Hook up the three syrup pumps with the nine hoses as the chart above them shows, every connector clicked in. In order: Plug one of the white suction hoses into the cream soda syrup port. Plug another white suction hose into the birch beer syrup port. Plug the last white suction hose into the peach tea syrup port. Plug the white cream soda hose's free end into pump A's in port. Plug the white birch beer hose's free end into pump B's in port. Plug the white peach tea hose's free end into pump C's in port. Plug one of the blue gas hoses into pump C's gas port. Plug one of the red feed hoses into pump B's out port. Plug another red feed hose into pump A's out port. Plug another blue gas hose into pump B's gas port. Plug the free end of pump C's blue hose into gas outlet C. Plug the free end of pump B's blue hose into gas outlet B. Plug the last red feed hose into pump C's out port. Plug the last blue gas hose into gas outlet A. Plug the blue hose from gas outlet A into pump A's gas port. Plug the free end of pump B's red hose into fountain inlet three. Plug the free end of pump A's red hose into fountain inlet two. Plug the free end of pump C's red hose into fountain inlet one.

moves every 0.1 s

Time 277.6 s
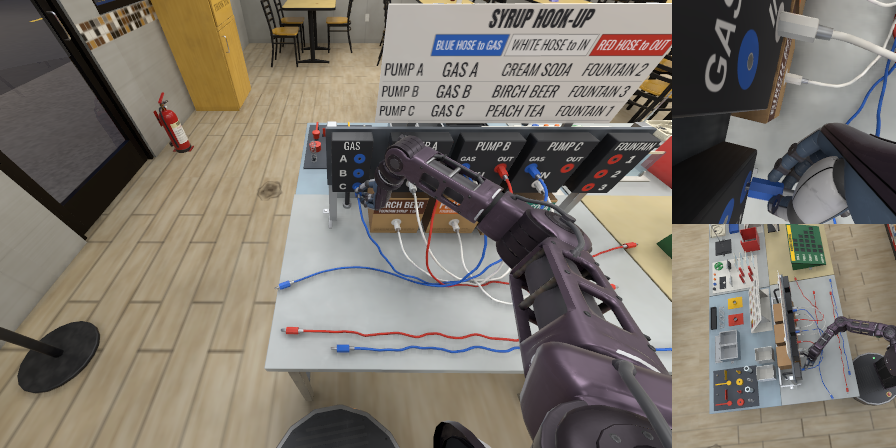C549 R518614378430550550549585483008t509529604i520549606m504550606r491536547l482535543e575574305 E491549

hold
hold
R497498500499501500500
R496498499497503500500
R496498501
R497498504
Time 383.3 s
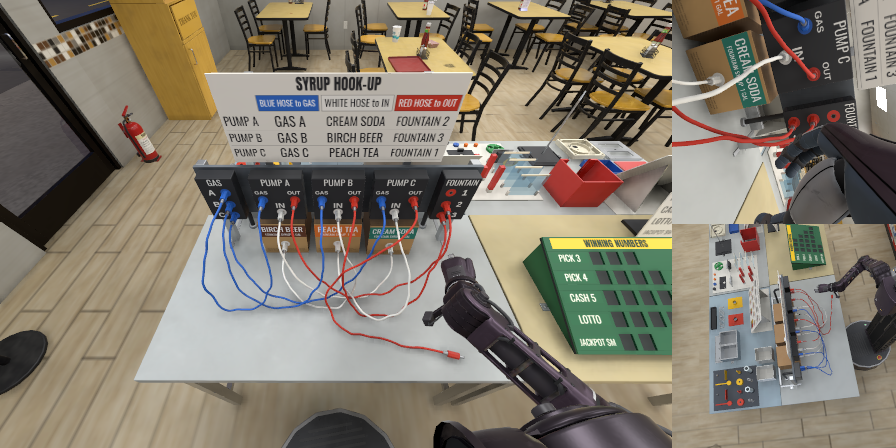C549 R575638327554581524487479597043t513511604i520567605m505567605r491534556l482533550e594607238 E491549

R490533447501516503500e444533435
R492527445501516505500e446519436
R495533452500514507500e460506448
R498544464499510509500
R501553478498507511500
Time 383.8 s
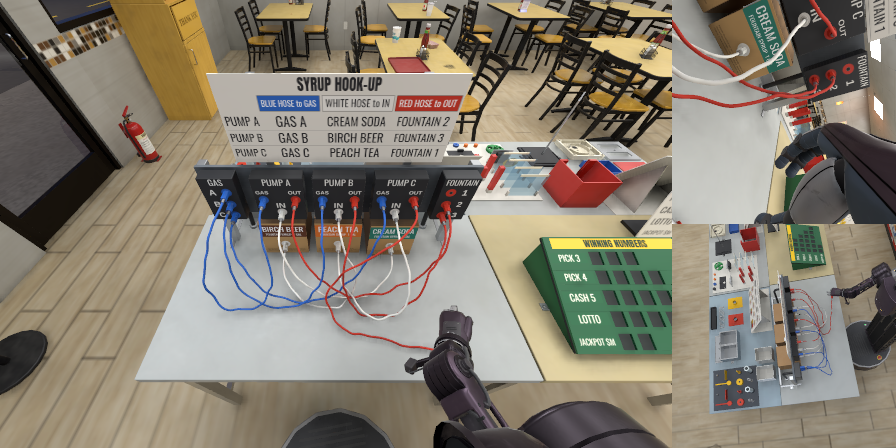C548 R572658301550586511515478596043t513511604i520567605m505567605r491534556l482533550e572615212 E491549

R503553489498505511500
R503544497498503508500
R502533500498502505500
R500519501
hold
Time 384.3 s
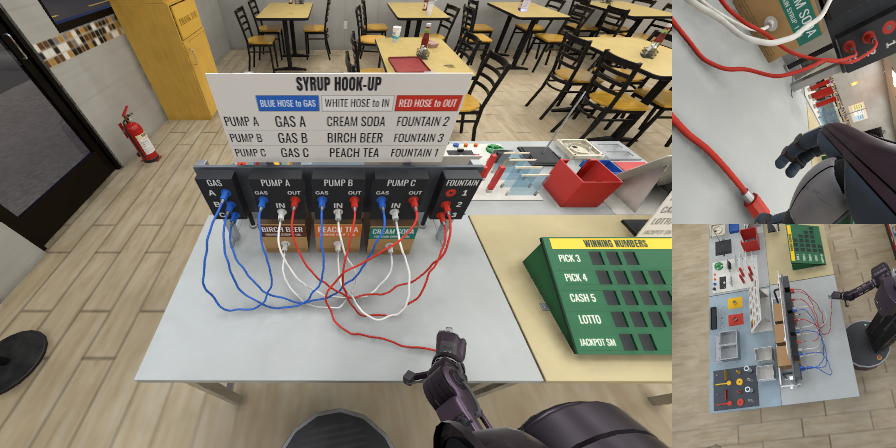C549 R573678297540592506523483596043t513511604i520567605m505567605r491534556l482533550e567617211 E491549

hold
hold
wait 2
R500500502
hold
hold
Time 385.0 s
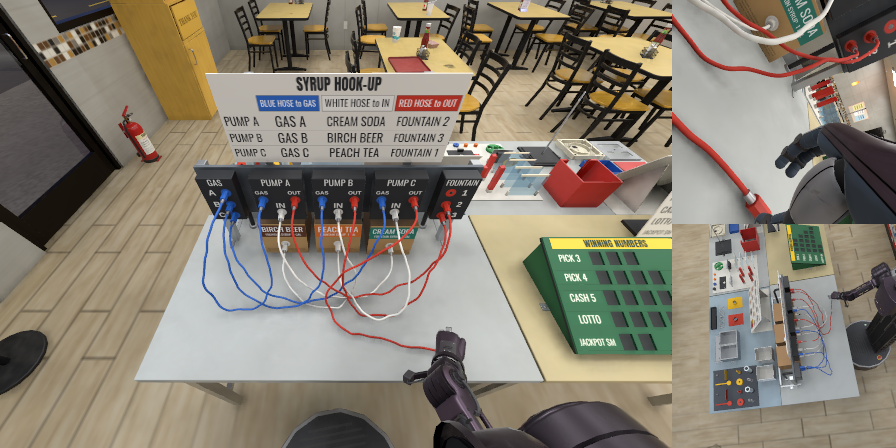C549 R573678298540592506523483596043t513511604i520567605m505567605r491534556l482533550e568618212 E491549

hold
R504508501501500499500t500505500i500495500m500495500e503500503
R508516502
R510520502500500499500i500495500m500495500
R508519502500500499500t500503500i500495500m500495500
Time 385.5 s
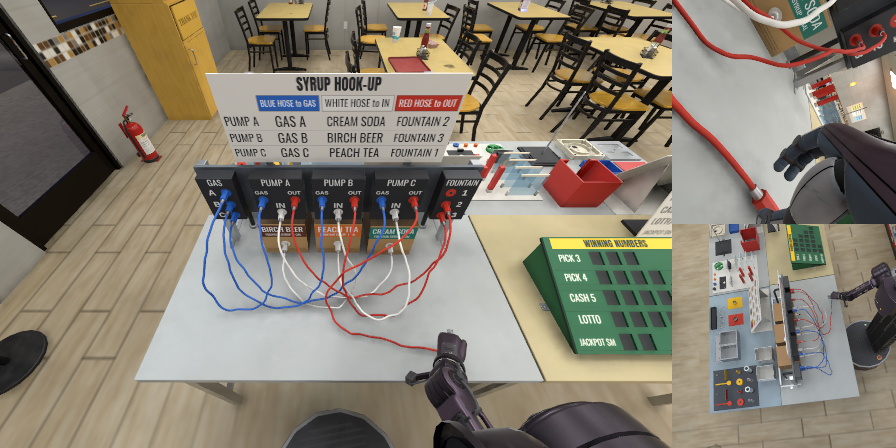C549 R576684298541591507523482596034t513516604i520562605m505563605r491534556l482533550e568618214 E491549

R506516501t500503500i500495500m500495500
R504512501t499503500i500496500m500495500
R502506501t499503500i500495500m500495500
R500502500t500503500i500495500m500495500
Rt501503501i500495500m500495500
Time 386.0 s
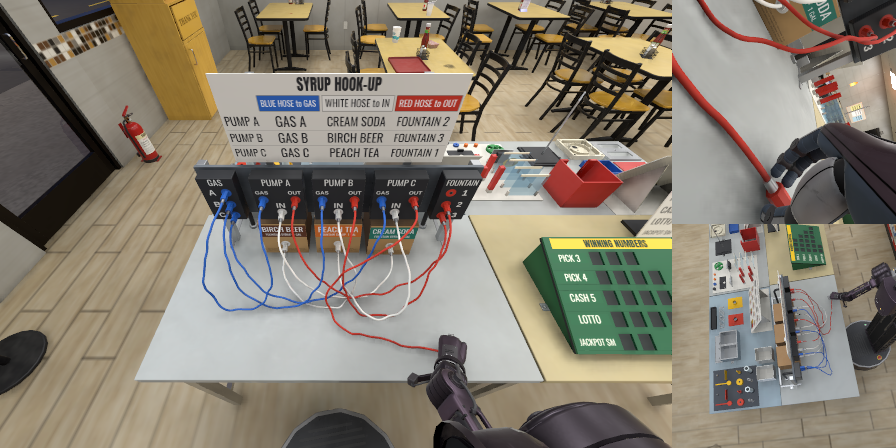C549 R578688299541591507523482596022t512520604i520555605m505555605r491534556l482533550e567619216 E491549

Rt501503501i500495500m500495500
Rt501504500i500495500m500495500
Rt501505500i500495500m500495500
Rt501506500i500495500m501500500
Rt501500500i500495500
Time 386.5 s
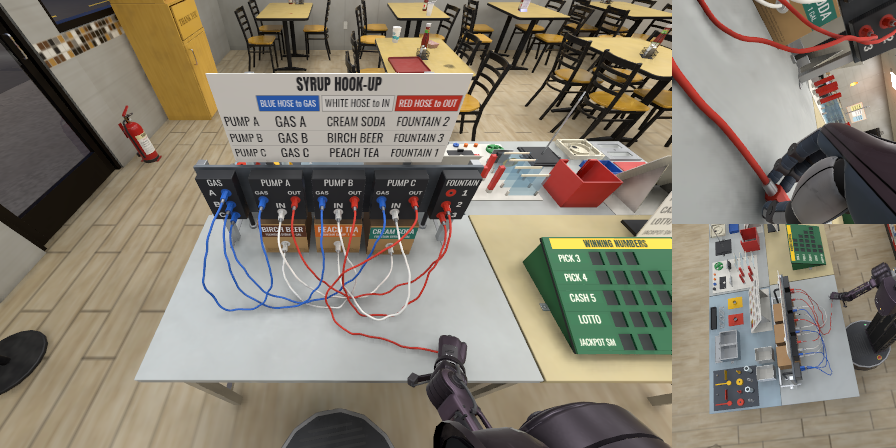C549 R578688299541591507523482596013t511523605i520547606m505550606r491534556l482533550e567619216 E491549

Ri499494500
R500494500500499499500t502508498i499497498m499494498r500500499
R499480500499498499500t503516496i498495497m499491497r500500497l500500498
R500466504496492497500t503520495i498494497m499492497
R499457509492484494500t502515496i498494498m500494498
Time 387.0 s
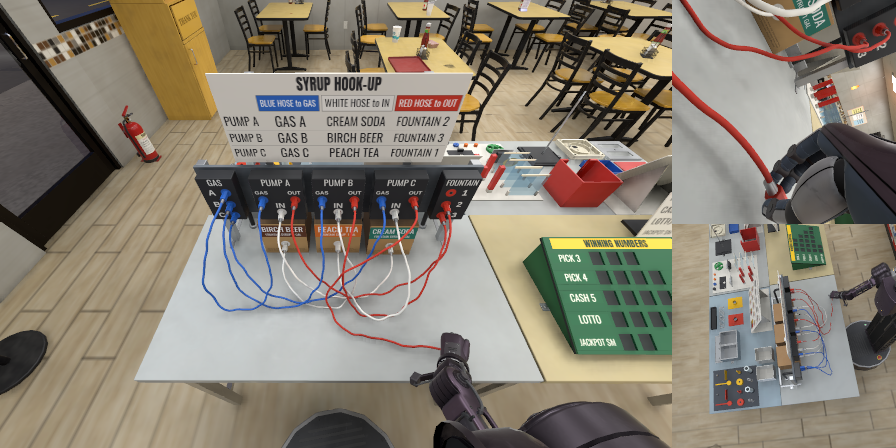C549 R578683299542591507521483596010t512524605i520546605m505549605r491534554l482533549e571617214 E491549

R499455517490477491500t501516495i498492497m500493497r500500498l501500498e553475518
R499458526488474490500t501517495i498490496m500492496r500500498
R499460533487473490500t501518493m499491495r500500498l501500498
R500462537487474491500r500500498l500500498
R500463538488474491500r500500498
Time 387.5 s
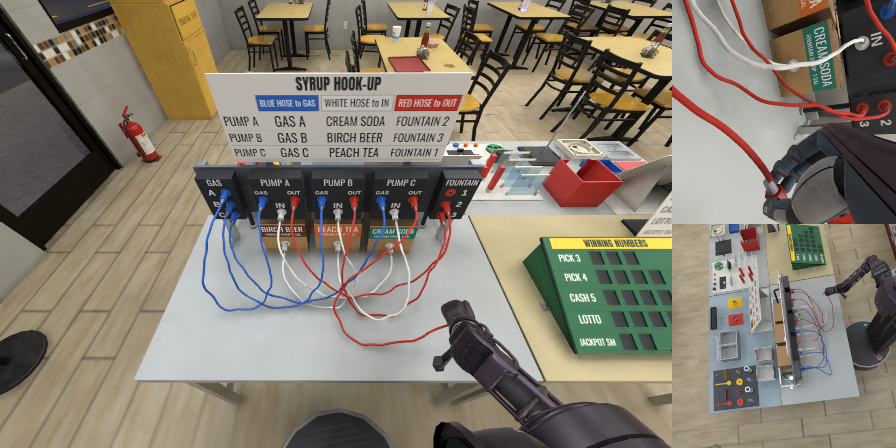C549 R578660312553584510475504597010t511525604i520546606m505549605r492533551l483533546e596604230 E491549

R500463538488474491500t502518494m500491496r500500498l500500498
R500463538488474491500
R501463538488474491500
R501463538488474491500r500501499l500501499
R501462539488474491500
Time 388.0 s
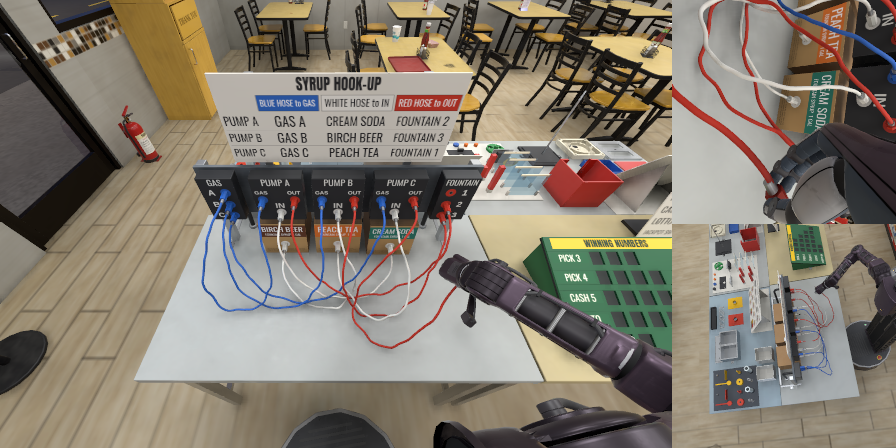C549 R579642331560578519438530572010t511525604i520546606m505549605r492533549l482533544e607586255 E491549

R501463539488474491500
R501464538488474491500
R500465538488473491500r500501499l500501500
R500466538488473491500e486487541
R500470540489474491500e484481543
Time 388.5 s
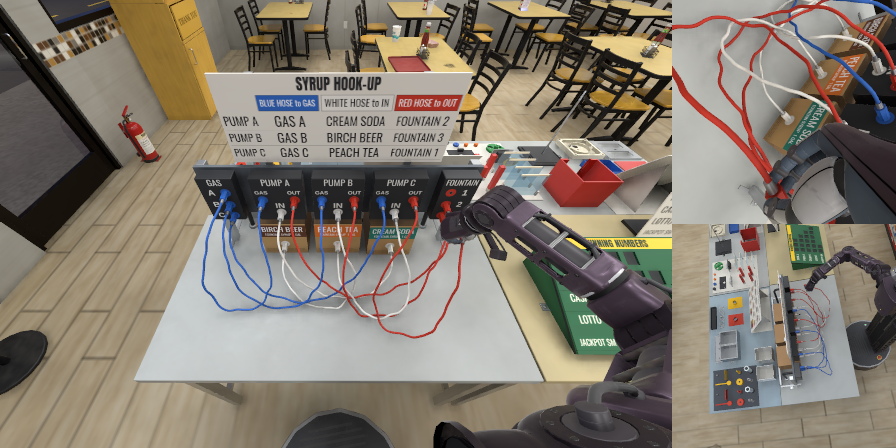C549 R580626349560574530421550535010t511525604i520546606m505549605r492535548l482535543e603580274 E491549

R500477542489474490500e479480545
R499486540491478492500e476483543
R499493535494485495500i497490496r499501499e478485534
R499497526497492497500e483489523
hold
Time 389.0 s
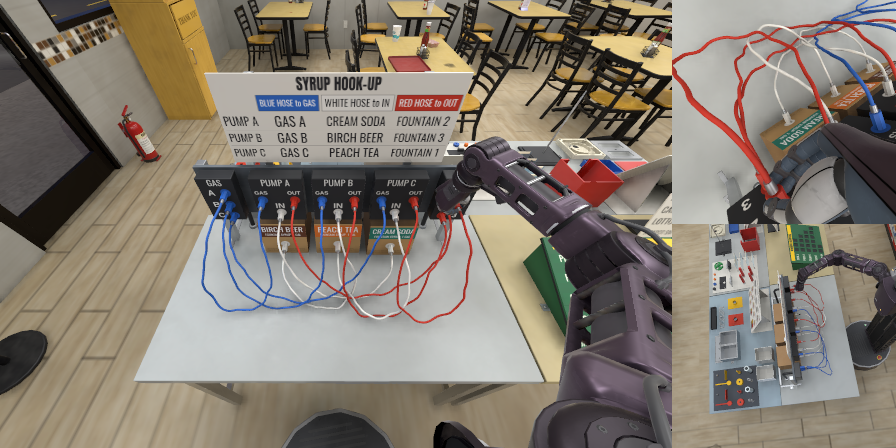C549 R581618369557572539423563496010t511525604i519546606m505549605r491536547l482535543e593572293 E491549

R499499502
Rt501515495i499491496m500492496
Rt500512497i499493497m500493497
hold
Rm499494497
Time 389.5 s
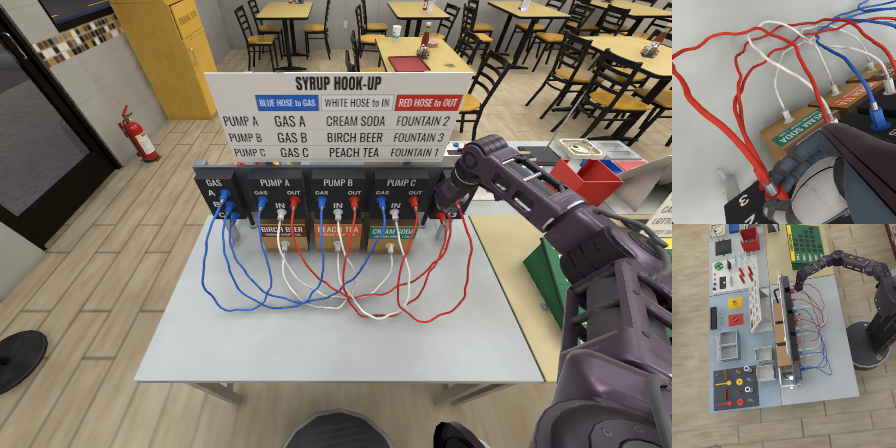C549 R581618370557572540423564496010t511524604i520546605m506549605r491536547l482535543e592571294 E491549

R499499498t501514496
hold
hold
R499499498
hold
hold
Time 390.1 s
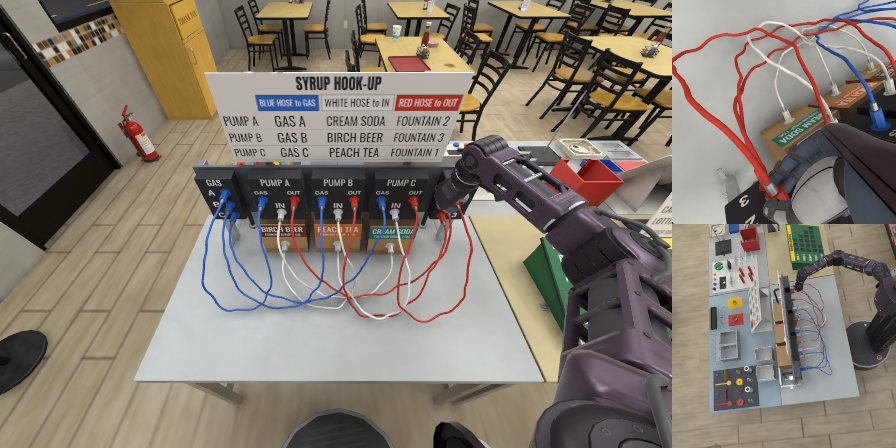C549 R581618370557572540423564496010t511525604i520546605m505549605r491536547l482535543e593571293 E491549

R498499501502500500500
R497500503504500500500e502497499
R498500504e501496500
R499499504e499496502
R498499505501500500500e497498504
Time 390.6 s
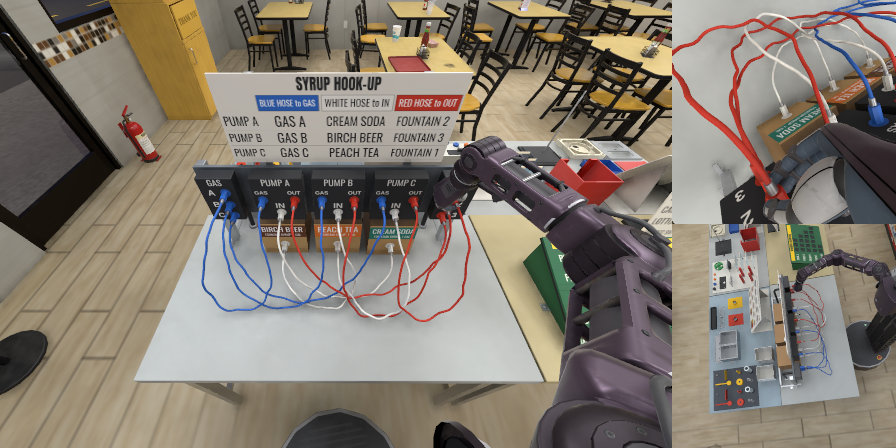C549 R580618372557570542423564498010t511525604i520546605m505549605r491536547l482535543e593570294 E491549

R498499505
R499499506
R499498507
Rt500514496
Rt500515495i498491496m500492497
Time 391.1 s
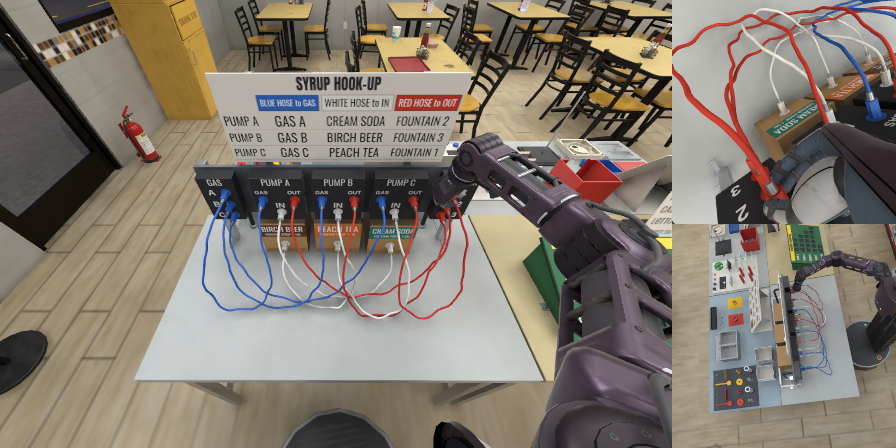C549 R580618375557570543423564499010t511525604i520547605m505550605r491536547l482535543e590570297 E491549

Rt500517494m500491496
Rt501518494i498490496
hold
hold
hold
R499499502499499500500t501521492i497489495m499489495
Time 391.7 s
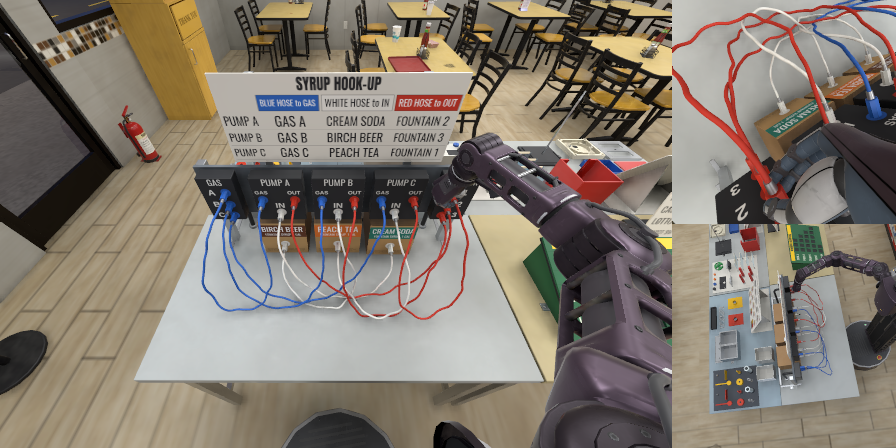C549 R580618375557570543423564499010t511525604i520546605m506549605r491536547l482535543e590570296 E491549

R499499503498499500500t503529487i496485492m499485492
R499499506497498500500t503530486i496484492m499484492e493495507
R499499507498497500500t503531486e494492508
R498498509498497500500e493492507
R499499511499498500500e492494508
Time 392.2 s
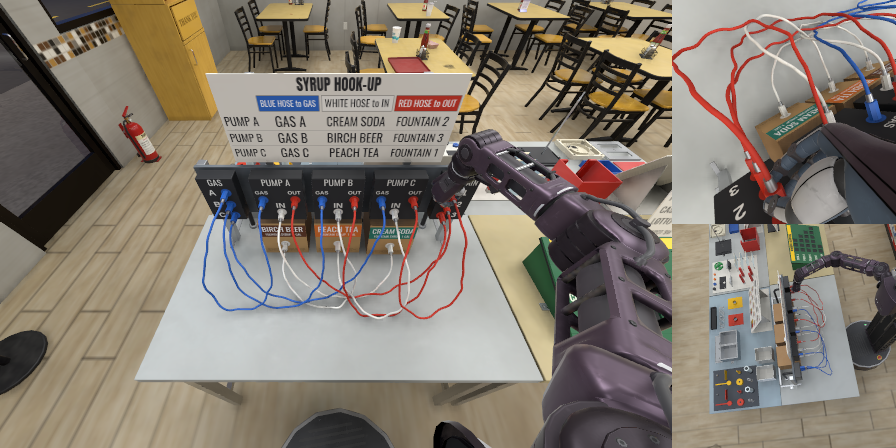C548 R580618376556572542423564494008t512527604i521547605m500548605r491536547l482535543e588568300 E491549

R500499512499498500500t500529487i495481491m504484491e491495509
R501499513499498500500t503530485i496482492m504486492e491494509
R501500513499497499500
R501500513
R501499511500498500500
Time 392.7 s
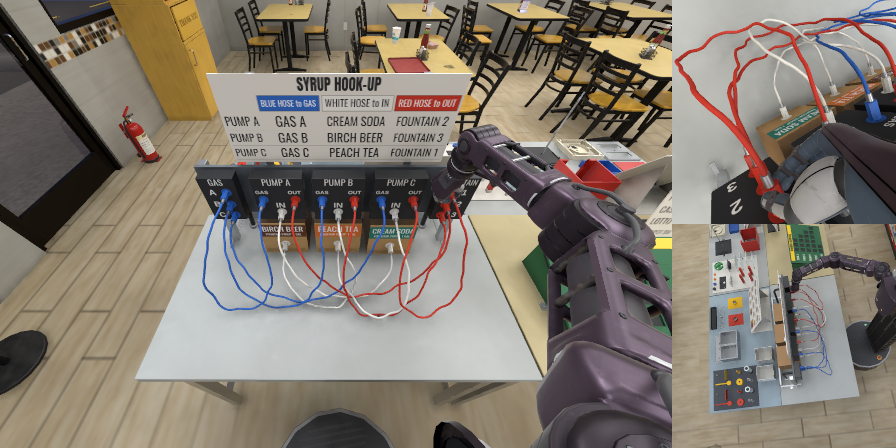C548 R581618379554573541424563489010t516528604i516551606m507550605r491536547l482535543e585566303 E491549

R501499507499498500500
R501500503501500500500e504494497
R500501498504503500500
R500501496504504500500
R500501495503503500500
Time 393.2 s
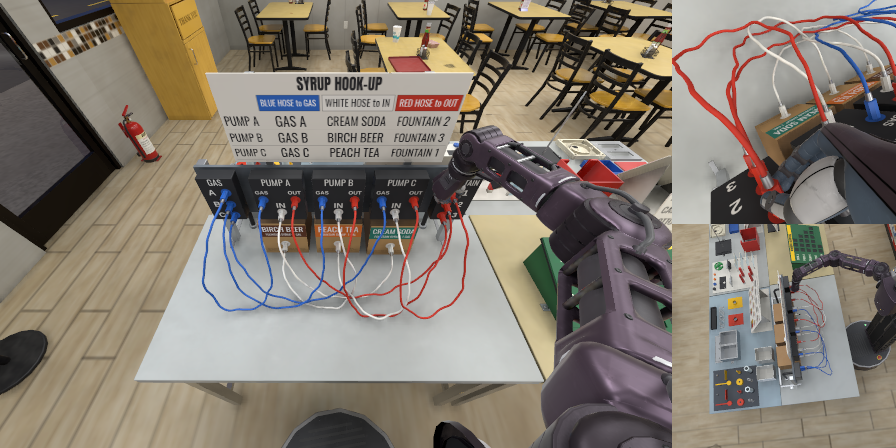C549 R581617377555572542423563491010t516528604i515551606m507550605r491536547l482535543e588564300 E491549

R500501495
Rt502530485m497484491
hold
hold
hold
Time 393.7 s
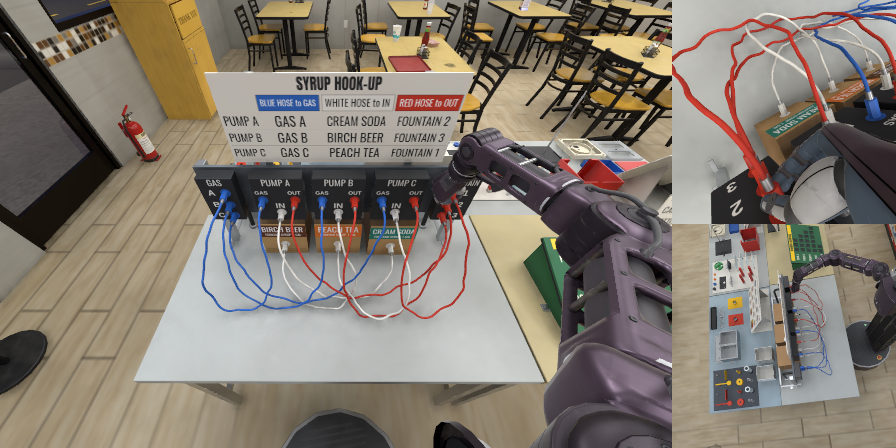C549 R580618376555572542423563493010t515527604i515550606m507549605r491536547l482535543e589564298 E491549

hold
Rt502520493i502488496m498490496
Rt500503499i501498499m500498499
Rt500498500i499501500m501502500
Rt500497500i498503500m501504500
Rt500493500i498508500m501508500r500499501l500500501
Rt499483500i500517499m501516500r501498503l500500502
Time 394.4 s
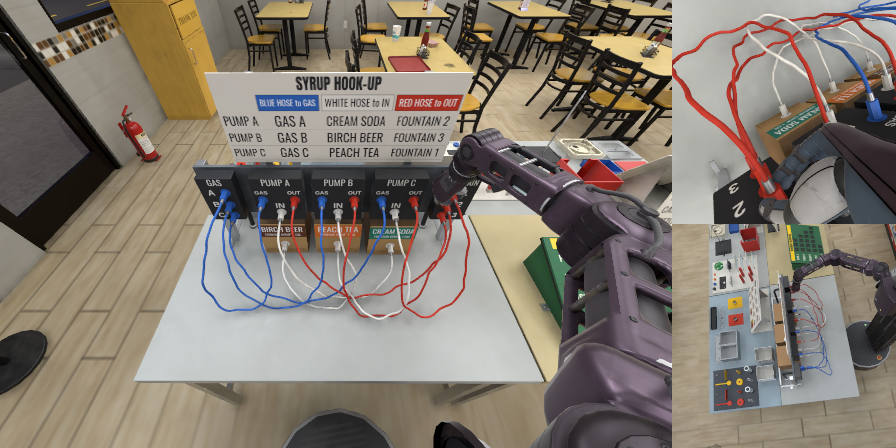C549 R581618376555572542423564493019t515522604i516554606m507553605r491535547l482535543e589564298 E491549

Rt499488500i501514499m500514500r500499505l501498504
Rt499494500i502509499m499509500l500499502
Rt499500500i502503500r500500502l501499504
Ri502501500m499500500r500500502l500499503
Ri502500500
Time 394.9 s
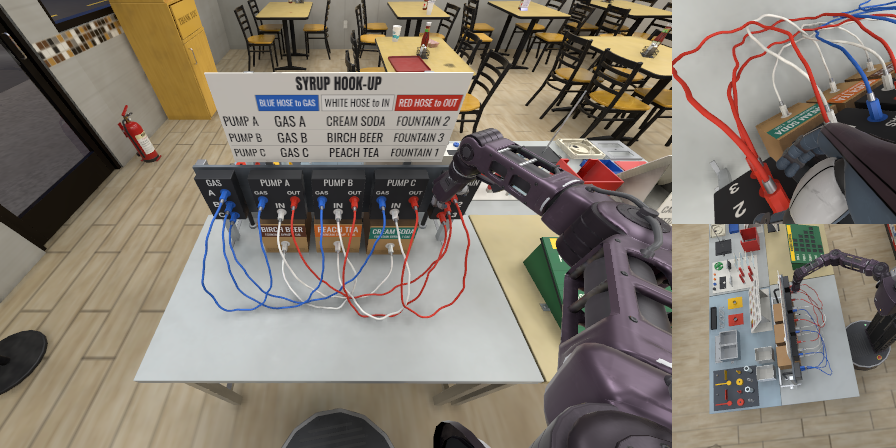C549 R581618376555572542423564492043t513511605i519567606m506567605r491534553l482533549e589564298 E491549

Rr500500502
R496495497r500500502l501500501
R488485492502500500500
R484475484508501500500
R486469474518501501500r500500501
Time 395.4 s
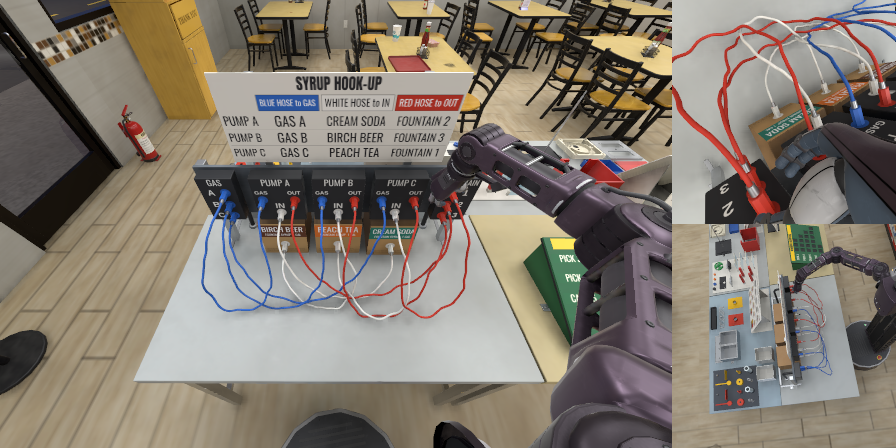C549 R577613373556570545423564496043t513511605i520567606m506567605r491534555l482533550e593563295 E491549

R492467465526500503500
R495464454529500503500
R497463447524500502500
R497464445512500500500
R497468450502500499500
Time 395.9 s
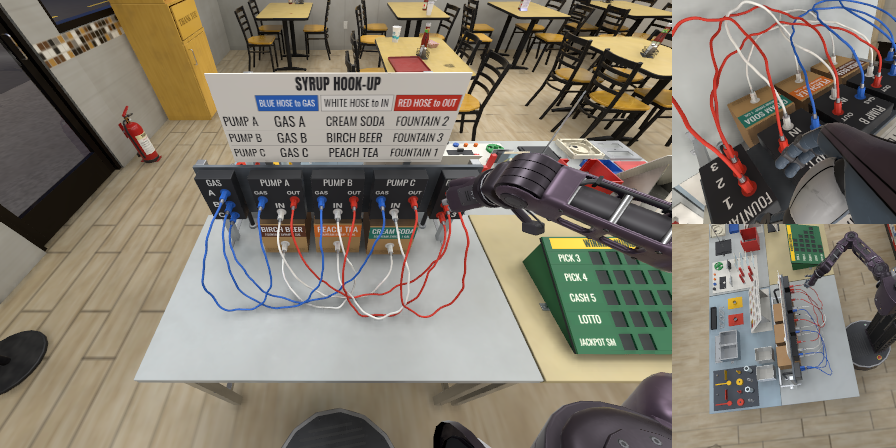C549 R574593350554549568422559520043t513511605i520567606m506567605r492534556l482533550e611556271 E491549

R498474460494500498500
R499482474492500497500
R499491487494500498500
hold
hold
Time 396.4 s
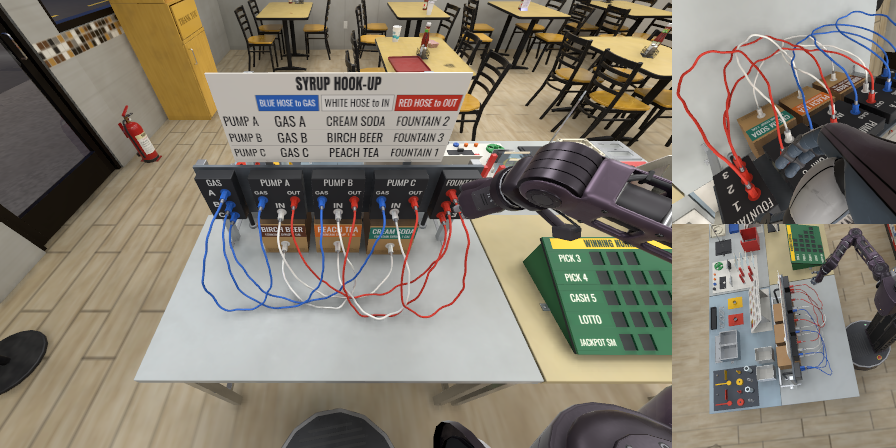C549 R574587340556553564423562515043t513511605i520567606m506567605r492534556l482533550e613552264 E491549

hold
hold
hold
hold
hold
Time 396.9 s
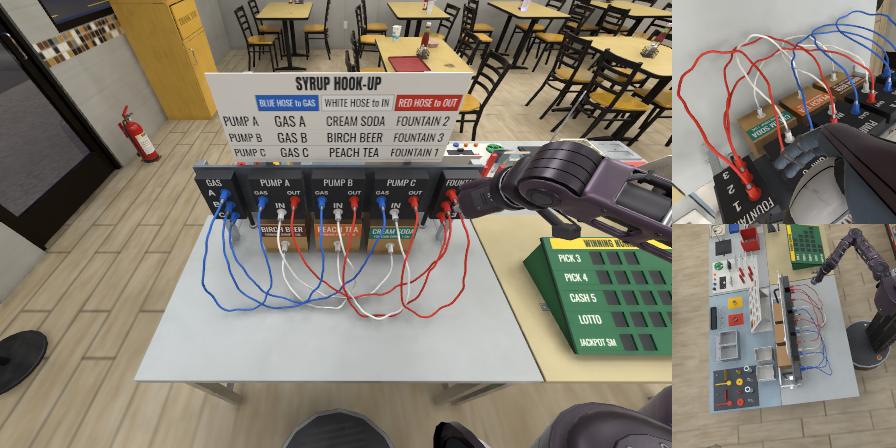C549 R574587340556553564423562515043t513511605i520567606m506567605r492534556l482533550e613552265 E491549

hold
hold
hold
hold
hold
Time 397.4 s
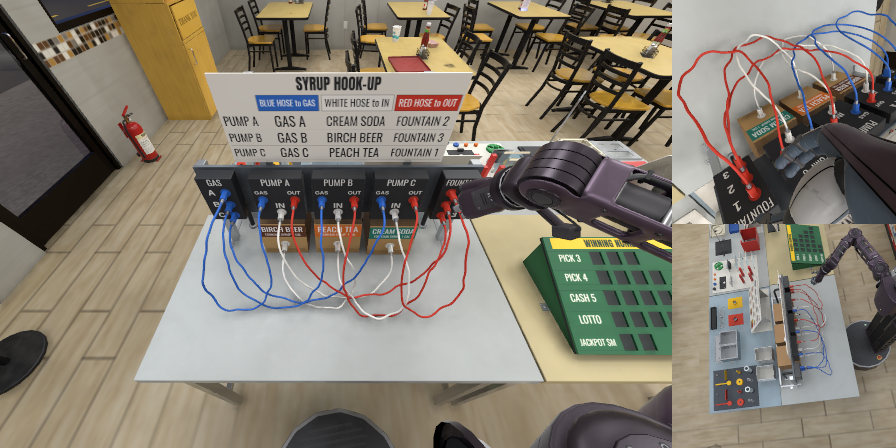C549 R574587340556553564423562515043t513511605i520567606m506567605r492534556l482533550e613552265 E491549

done
